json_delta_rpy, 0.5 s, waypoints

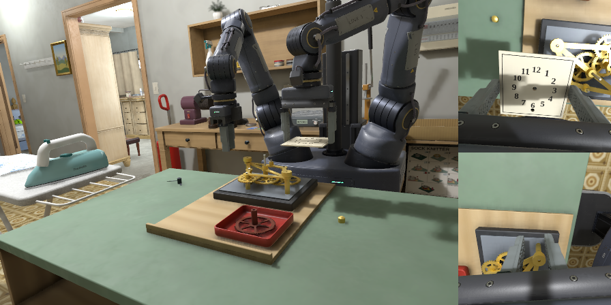R 395 -198 123, 0 1 -100, -99 -13 0, 28. L 426 52 161, 0 0 -100, -1 -100 0, 99. Base. Camera 1162 298 311, -82 -53 -22, -53 85 -8

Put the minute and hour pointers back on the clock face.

{"right": {"position": {"x": 24.8, "y": -119.2, "z": -29.9}, "rotation": {"roll": 0.0, "pitch": -0.1, "yaw": 12.3}}, "left": {"position": {"x": 7.5, "y": -107.6, "z": -13.8}, "rotation": {"roll": 0.0, "pitch": -0.2, "yaw": -0.4}, "grip": 0.81}, "base": {"forward": -0.1, "left": 0.2, "turn_left": 0.0}}
